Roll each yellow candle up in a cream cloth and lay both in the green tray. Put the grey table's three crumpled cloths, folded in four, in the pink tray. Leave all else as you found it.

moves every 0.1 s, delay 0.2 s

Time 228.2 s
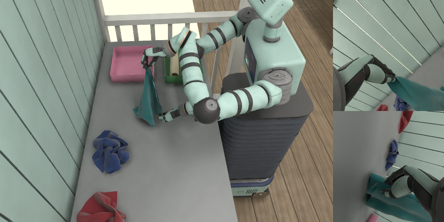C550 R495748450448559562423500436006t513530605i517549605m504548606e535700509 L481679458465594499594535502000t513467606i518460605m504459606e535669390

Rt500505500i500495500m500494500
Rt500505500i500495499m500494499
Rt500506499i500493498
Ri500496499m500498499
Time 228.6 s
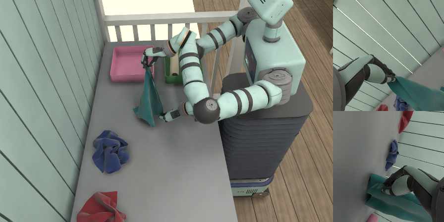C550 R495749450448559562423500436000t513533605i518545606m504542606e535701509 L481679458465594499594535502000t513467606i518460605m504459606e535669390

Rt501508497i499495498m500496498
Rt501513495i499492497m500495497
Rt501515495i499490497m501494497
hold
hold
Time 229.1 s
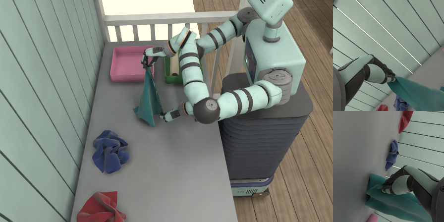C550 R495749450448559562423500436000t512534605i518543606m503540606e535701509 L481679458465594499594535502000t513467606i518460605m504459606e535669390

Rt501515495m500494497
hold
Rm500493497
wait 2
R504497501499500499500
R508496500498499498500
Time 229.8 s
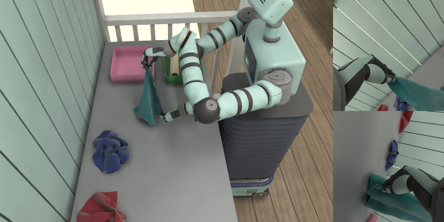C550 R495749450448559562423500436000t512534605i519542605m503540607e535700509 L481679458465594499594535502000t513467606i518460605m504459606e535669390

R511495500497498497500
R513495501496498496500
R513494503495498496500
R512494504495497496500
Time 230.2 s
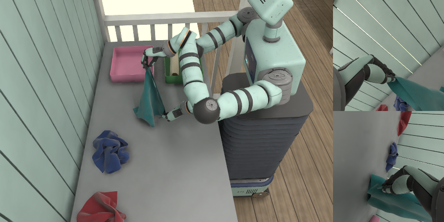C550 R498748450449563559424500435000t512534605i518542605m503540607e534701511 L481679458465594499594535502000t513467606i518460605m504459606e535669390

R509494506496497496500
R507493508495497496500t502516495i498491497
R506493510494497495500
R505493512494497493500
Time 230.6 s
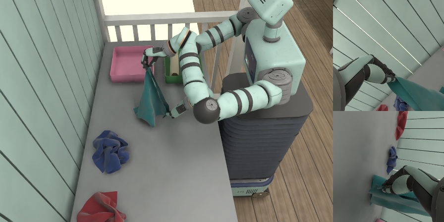C550 R503745452451571550428500431000t512534606i518542605m503540607e531700518 L481679458465594499594535502000t513467606i518460605m504459606e535669390

R504492514494497493500t502515495
R505492515494497493500
R506492517494496493500
R506492519494496493500e496494531
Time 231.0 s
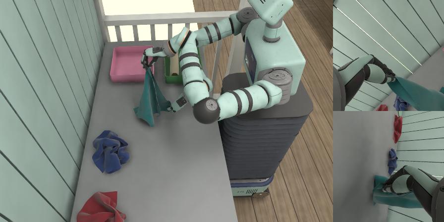C550 R505743457457580541432500427000t512535606i517543606m503540607e528699529 L481679458465594499594535502000t513467606i518460605m504459606e535669390

R507491520493497493500e497494532
R507491520494497493500
R506493517495497494500
R505495513496498496500
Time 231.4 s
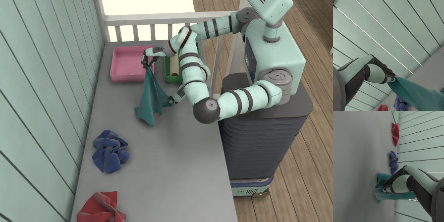C550 R508740465464588530436500423000t512535606i517543606m503540607e527697543 L481679458465594499594535502000t513467606i518460605m504459606e535669390

R503497507
R501498502500500499500
hold
hold
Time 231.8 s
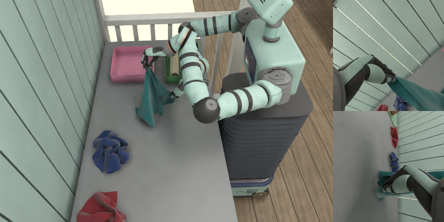C550 R509739468466591526438499422000t512535606i517543606m503540607e527697549 L481679458465594499594535502000t513467606i518460605m504459606e535669390

hold
hold
hold
hold
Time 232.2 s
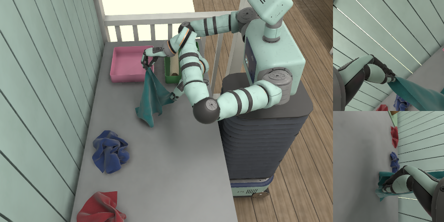C550 R509739468467591526438500422000t512535606i517543606m503540607e527697549 L481679458465594499594535502000t513467606i518460605m504459606e535669390

hold
hold
hold
hold
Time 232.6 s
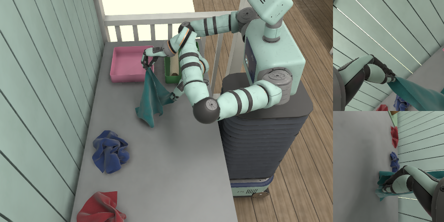C550 R509739468467591526438500422000t512535606i517543606m503540607e527697549 L481679458465594499594535502000t513467606i518460605m504459606e535669390

hold
hold
hold
hold
hold
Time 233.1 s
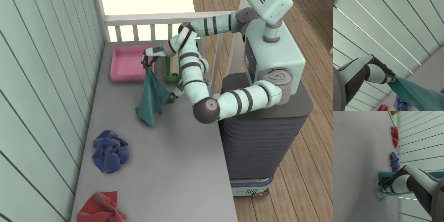C550 R509739468467591526438500422000t512535606i517543606m503540607e527697549 L481679458465594499594535502000t513467606i518460605m504459606e535669390

hold
hold
hold
hold
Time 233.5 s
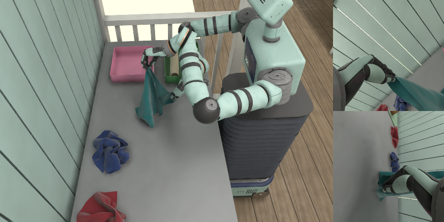C550 R509739468467591526438500422000t512535606i517543606m503540607e527697549 L481679458465594499594535502000t513467606i518460605m504459606e535669390

hold
hold
hold
hold
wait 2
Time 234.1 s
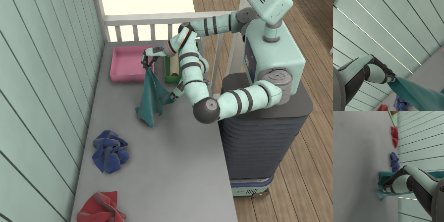C550 R509739468467591526438500422000t512535606i517543606m503540607e527697549 L481679458465594499594535502000t513467606i518460605m504459606e535669390

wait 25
R499495506500500499500 L501497500499501500500
R497492513499499498500 L500497498499503500500
R495488520498498496500 L499496497498505501500
R493485524497498495500 L498495496498506501500
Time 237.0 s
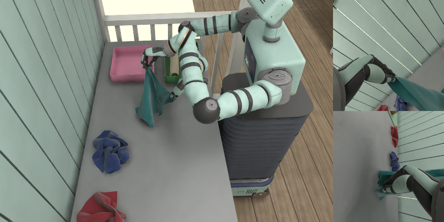C550 R508738470468591526438500422000t512535606i517543606m503540607e527696550 L480679458466594499594534501000t513467606i518460605m504459606e535669390

R492483525497499494500 L497495495498506501500
R491482524498499494500 L497495494497506501500
R491482523498498494500 L497495494497506501500
R490482521497498495500 L497495494498506501500
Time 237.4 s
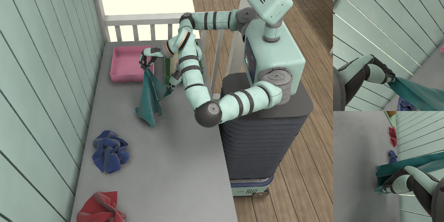C550 R505732480475594521440502420000t512535606i517543606m503540607e529692562 L479677456464593499593536491000t512467606i518460605m504459606e536670387

R488481519497498496500 L497495495498506501500
R488481518498497497500 L497495495498506501500
R488480517498497500500 L497495494498506501500
R487479517497497503500 L496496494497506501500
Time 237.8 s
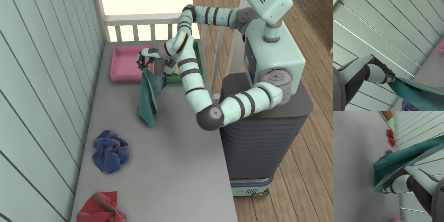C550 R499723490481597516444503417000t512535606i517542606m503540607e533686575 L476676453463593499591536480000t512467606i518460605m504459606e538672384

R487479517497497504500 L496495494497506501500
R487479517497497504500 L495495494498506501500
R486478515497497504500 L495495494498506501500
R486478514497496503500 L495495494497506502500
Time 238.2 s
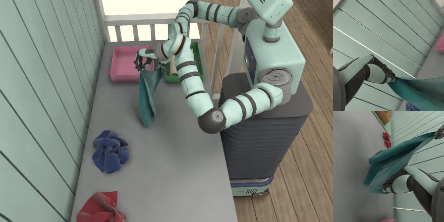C550 R492714497476596510448496415000t512535606i517542606m503540607e537683582 L474674450462592499588536470000t512467606i518460605m504459606e539673382

R486477514497496503500 L494495494497506502500
R485477513497497504500 L494495494498506501500
R485477512497497504500 L495495494498506501500
R485477510497497504500 L495496495497506501500
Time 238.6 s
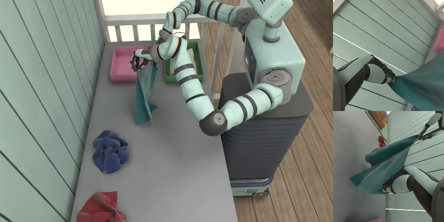C550 R485705503470595504454490412000t512535606i517542606m503540607e540680586 L471673448460592499584536460000t512467606i518460605m504459606e540674380

R485476508498497504500 L495496495497507501500
R485476507499497503500 L496495495498506501500
R486476506499498503500 L496495496498506500500
R486476506500499503500 L497496496497506500500
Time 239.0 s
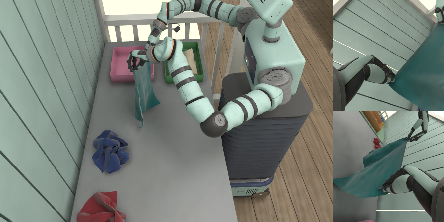C550 R478695507466594500459484410000t512535606i517542606m503540607e540677586 L468671445459591499579536451000t512467606i518460605m504459606e540674380

R486475506501499502500 L497496496497506501500
R486475506501499502500 L497496496497506501500
R486474505500499503500 L497496496497506501500t501489497i499506498m500504498
R486474504500499503500 L497496497497506501500t501488496i499507497
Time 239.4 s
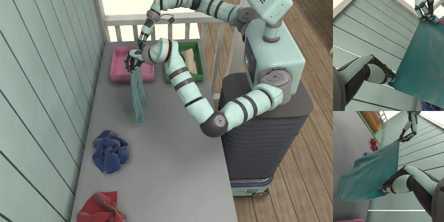C550 R471685509463593499461484409000t512535606i517542606m503540607e539674584 L466671444459591499575534443000t512467606i518460605m504459606e540674380

R487474505501500503500 L497496497497506500500t501487496i499508497
R487474505501500503500 L498496497497506500500t501486495i499510496m501505497
R490479504500499502500 L499497498498505501500t501486495
R493485503500500502500 L500498498498503501500t500486495i498511495
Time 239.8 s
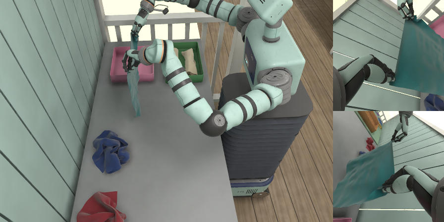C550 R465674511460591499463483409000t512535606i517542606m503541607e536670580 L464669443458591499569531434000t513466605i519458606m503459606e540674381

R497491502
R500496502
L501499499500500500500t499488495
hold
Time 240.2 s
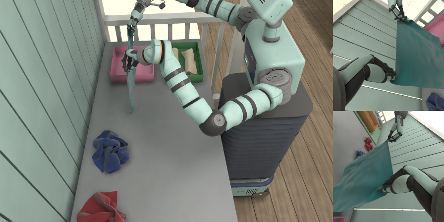C550 R462669511458591499464482408000t512535606i517542606m503542607e535667576 L464669443457590499566530431000t515463605i522457606m504461605e540674381

hold
hold
hold
hold
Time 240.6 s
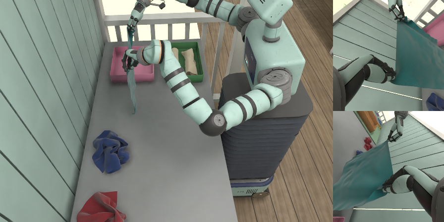C550 R461669511458591499464482408000t512535606i517542606m503542607e535667576 L463669443457590500566531431000t515463605i522457606m504462605e539674381

hold
hold
hold
hold
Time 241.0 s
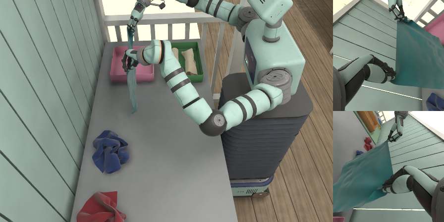C550 R462669511458591499464482408000t512535606i517542606m503542607e535667576 L463669443457590500566531431000t515463605i522457606m504462605e539674381

hold
hold
hold
hold
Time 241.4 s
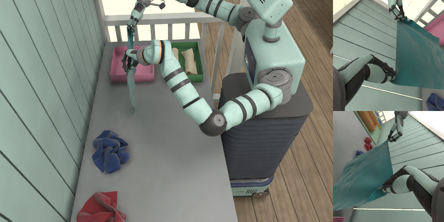C550 R461669511458591499464482408000t512535606i517542606m503542607e535667576 L463669443457590500566531431000t515463605i522457606m504462605e539674381

hold
hold
hold
hold
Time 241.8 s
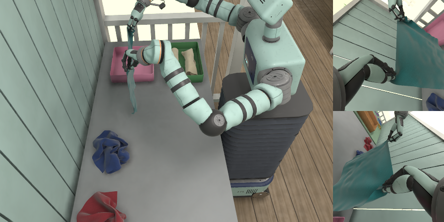C550 R461669511458591499464482408000t512535606i517542606m503542607e535667576 L463669443457590500566531431000t515463605i522457606m504462605e539674381

hold
hold
hold
hold
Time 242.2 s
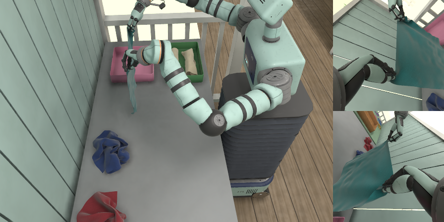C550 R461669511458591499464482408000t512535606i517542606m503542607e535667576 L463669443457590500566531431000t515463605i522457606m504462605e539674381

hold
hold
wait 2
R501499500 L502499500
R501499498 L502499502
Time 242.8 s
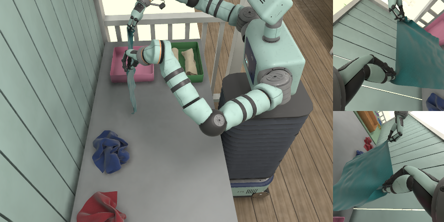C550 R461669511458591499464482408000t512535606i517542606m503542607e535667576 L463669443457590500566531431000t515463605i522457606m504462605e539674381

hold
hold
hold
hold
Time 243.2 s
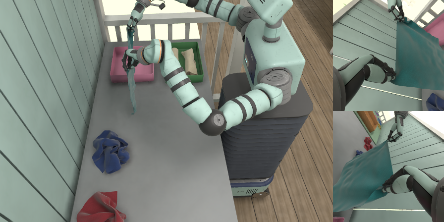C550 R461669511458591499464482408000t512535606i517542606m503541607e535666576 L463669443457590499566531431000t515463605i522458605m504462605e539674381

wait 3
R510500498501498499500 L510499498499500498500
R520502496501495497500 L520500496499501497500
R531504495502493496500 L531500493500502496500
R538505493504491495500 L539501491499502495500
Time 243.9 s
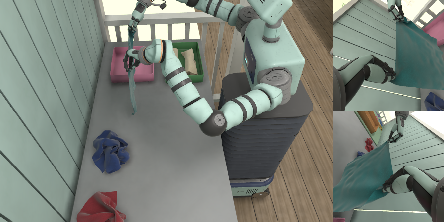C550 R465670510459591498467484407000t512535606i517542606m503541607e535666577 L467670443459591499566529430000t515463605i522458605m504462605e541674379

R540505493504490494500 L541503492499503494500
R540507494504490494500 L540505493499503494500
R538508495504490494500 L538505494499502494500
R537508496503490494500 L536506495499502493500
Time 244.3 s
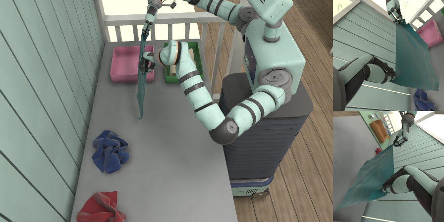C550 R480672507465594499479491403000t511535606i517542605m503541607e538666581 L482671440465594500565524428000t515463605i522458605m504462604e547673372

R536509497503490494500 L536506496499503493500
R536509498503491494500 L537506497499503493500
R539510498503492495500 L539508498499503492500
R541511500502493496500 L541509500499503492500
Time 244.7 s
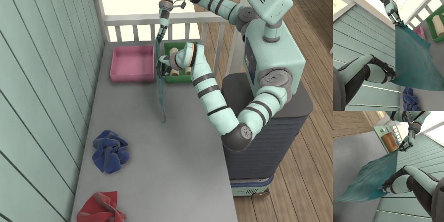C550 R496676505472596499493497400000t511535606i517542605m503541607e540666585 L498674438472596500564518425000t515463605i522458605m504462604e555670364

R541511501502494496500 L540510501499503493500i495510496e514499491
R538512502502494495500 L537512501500503493500e514502491
R532513502501494495500 L530513501500503492500e511501493
R523514501501494496500 L522514501499503493500e507501496
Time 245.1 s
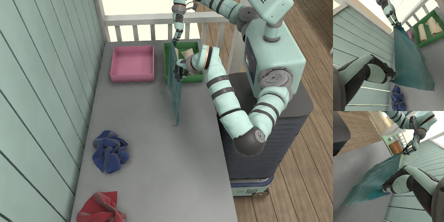C550 R515682506478598500504500400000t511535606i517542605m503541607e546666591 L517680438483599500562511422000t514463605i520458605m504462604e565668358

R510514501501496498500 L509514501500500496500
R499515501501498500500 L498514501501497500500
R490516500501499502500 L489515500500495503500t500492497i497509496m500501499
R482515500500499503500 L482515500501494504500t500495498i497507497m499500500
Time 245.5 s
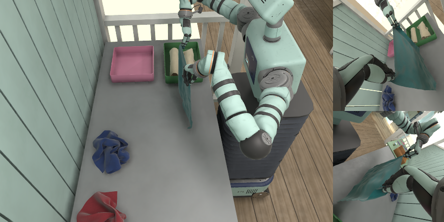C550 R520689506481598499510502401000t511535606i517542605m503541607e547670593 L522686438488599500562508422000t513463605i520458605m504462604e567670356

R477516500500500503500 L476516500501493504500t500494498
R474516500500500503500 L474516499501493505500t500493498i498509497
R475516500500500504500 L476516499501493505500t501492497i499510496
R478516500500500504500 L478516500501493505500t501490497i499511496m501501500
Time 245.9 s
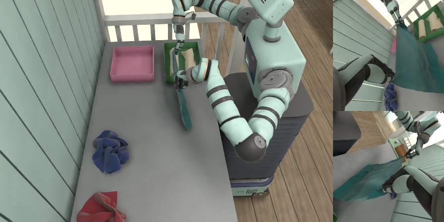C550 R509696506477597499511502401000t511535605i517542605m503541607e544676590 L511694438482598500569513428000t513463605i518457606m503463604e564676357

R480516500500500504500 L479516500501493505500t501489496i498511496
R480516500500501505500 L480516500502492505500t501488495m500502499
R480516500500501505500 L480516500502492505500m500502499
R480516500500500504500 L480517500502493505500i499512495
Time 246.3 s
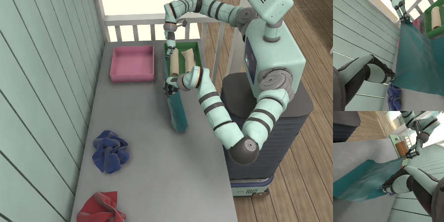C550 R499704505471596500511503401000t511535605i517542605m503541607e542682588 L501702438476597500575519437000t513464605i517458605m504463604e561683359

R480517500500500504500 L480517500502493505500
R480516500500500504500 L480516500502492505500
R481515500499500504500 L480516500502492505500
R481515500500500504500 L481515500502493505500
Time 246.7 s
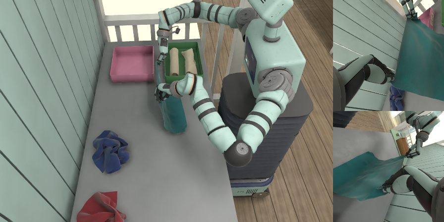C550 R489712505466594499511503401000t511535605i517542605m503541607e540689585 L491710438470595500580526446000t512464605i516458605m504464603e558692362

R481515500500501504500 L481515499502494504500
R482513500500501504500 L481514499502494503500
R482513500500500503500 L481514500501495502500
R481514500500500503500 L481514500501495503500
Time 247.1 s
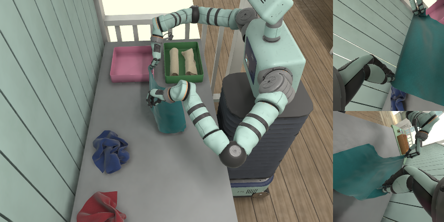C550 R481719505462593499511503401000t511535605i517542605m503541607e539693582 L483716437465594500583531454000t513464605i516458605m504464603e557698365

R481513500500500503500 L482514500502495503500
R482513500500500503500 L482513500502495503500
R483512500500500503500 L482513499502495503500
R483512500500501504500 L482513499502495502500
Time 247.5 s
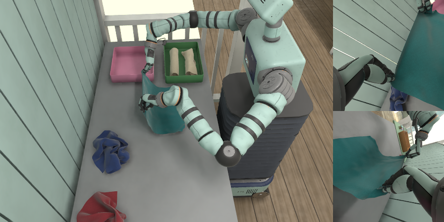C550 R471727505458591499511504401000t511535605i517542605m503541607e537698576 L473724437462592499585535462000t513464605i516458605m504464603e554706371

R483512500500501504500 L482512500502495502500
R484512500500500503500 L483511500501496503500
R487509500500500502500 L487509500501496503500
R491505500500500502500 L491505500501497502500
